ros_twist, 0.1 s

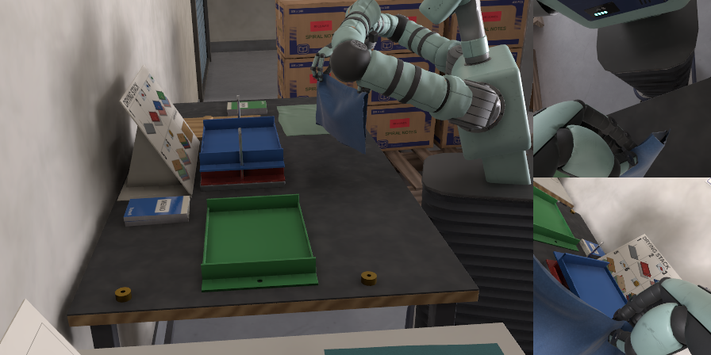R 522 -57 1039, 17 18 -97, 65 72 24, 0, tips 12 39 101, 18 47 105, 3 48 103. L 394 59 1037, 36 38 -85, 57 62 53, 0, tips 14 -39 102, 19 -49 105, 4 -46 104. Base. Camera 194 1610 1444, 27 -88 -39, -96 -28 -3

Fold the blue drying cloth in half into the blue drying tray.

right_twist: {linear: {x: -0.035, y: -0.051, z: 0.008}, angular: {x: 0.08, y: -0.06, z: -0.42}}
right_gripper: {position: 0.000}
right_thumb: {thumb_x: 0.000, thumb_y: 0.000, thumb_z: 0.000}
right_index: {index_x: 0.000, index_y: 0.000, index_z: 0.000}
right_middle: {middle_x: 0.000, middle_y: 0.000, middle_z: 0.000}
left_twist: {linear: {x: 0.017, y: 0.003, z: 0.007}, angular: {x: 0.16, y: -0.22, z: -0.48}}
left_gripper: {position: 0.000}
left_thumb: {thumb_x: 0.000, thumb_y: 0.000, thumb_z: 0.000}
left_index: {index_x: 0.000, index_y: 0.000, index_z: 0.000}
left_middle: {middle_x: 0.000, middle_y: 0.000, middle_z: 0.000}
cmd_vel: {linear: {x: 0.000, y: 0.000}, angular: {z: 0.00}}
